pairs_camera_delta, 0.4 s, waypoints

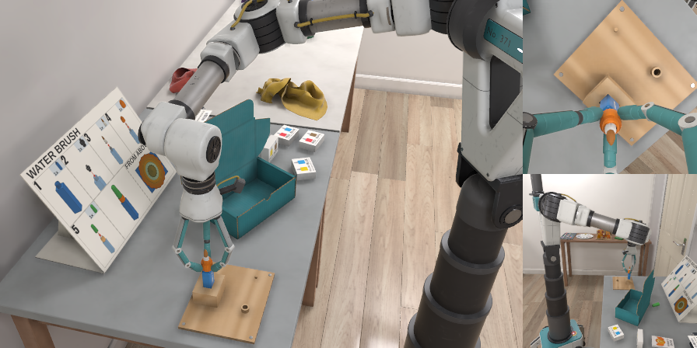R -111 182 1072, 1 80 60, 2 60 -80, 18, tips 0 -15 199, 14 8 199, -14 8 199. Base. Camera 893, 0 -80 -60

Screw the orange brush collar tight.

position x=+0 y=+0 z=+1 rotation rx=+0.2 ry=+0.9 rz=+1.2 grip=-15 thumb thumb_x=+0 thumb_y=+7 thumb_z=-2 index index_x=-11 index_y=-5 index_z=-4 middle middle_x=+8 middle_y=-7 middle_z=-3 | base forward=+0 left=+0 turn_left=+0.0
